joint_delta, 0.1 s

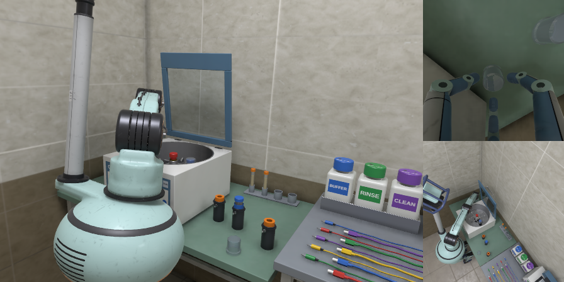R joints -42 72 40 -6 59 24, 500 478 773, 4 4 -100, 94 35 5, 56, tips 0 -37 146, 31 18 146, -31 18 146. Torso joints 267. Base. Camera -601 -596 1296, 82 52 -24, 54 -84 4

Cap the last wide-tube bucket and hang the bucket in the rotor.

R502542463500495498493t500504500i496498500m504498500 B500500500
